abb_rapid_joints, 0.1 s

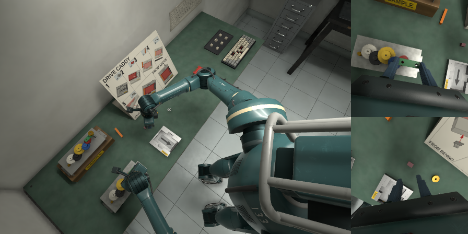R joints 34 58 -38 100 -117 89 21, 455 -360 78, 10 2 -99, 11 -99 -1, 37. L joints 56 0 -65 75 -140 75 23, 534 -105 97, 35 -30 -89, -64 -77 1, 53. Torso joints 432. Base. Camera 319 9 961, -1 -41 -91, -100 6 -2
T_ROB_R: MoveAbsJ [33.7,58.3,-38.0,99.7,-117.4,88.6,21.1], vmax, fine, tool0;
T_ROB_R: g_MoveTo 36.7;
T_ROB_L: MoveAbsJ [55.7,0.4,-64.9,74.7,-140.4,75.5,22.9], vmax, fine, tool0;
T_ROB_L: g_MoveTo 52.9;
Set_torso [431.6];
Set_base [0.0,0.0,0.0];

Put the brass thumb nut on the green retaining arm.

T_ROB_R: MoveAbsJ [30.9,62.6,-37.4,95.2,-114.3,87.4,16.5], vmax, fine, tool0;
T_ROB_L: MoveAbsJ [55.7,0.4,-64.9,74.8,-140.4,75.6,22.9], vmax, fine, tool0;
T_ROB_L: g_MoveTo 42.0;
